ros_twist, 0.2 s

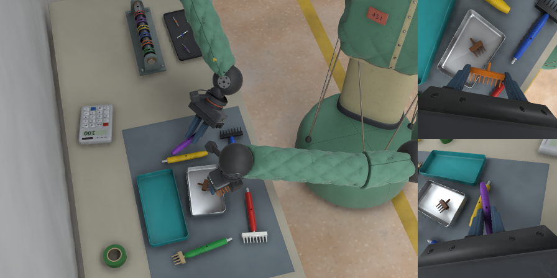R 736 -412 52, 65 -26 -72, -37 -93 0, 17. L 847 -250 63, -15 -21 -97, -82 58 0, 71. Camera 1620 117 1555, -49 -26 -83, -44 90 -2

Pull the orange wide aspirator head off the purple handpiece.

right_twist: {linear: {x: 0.015, y: -0.088, z: -0.002}, angular: {x: 0.01, y: 0.00, z: -0.72}}
right_gripper: {position: 0.000}
left_twist: {linear: {x: 0.010, y: -0.011, z: 0.002}, angular: {x: 0.01, y: 0.01, z: 0.36}}
left_gripper: {position: 0.061}
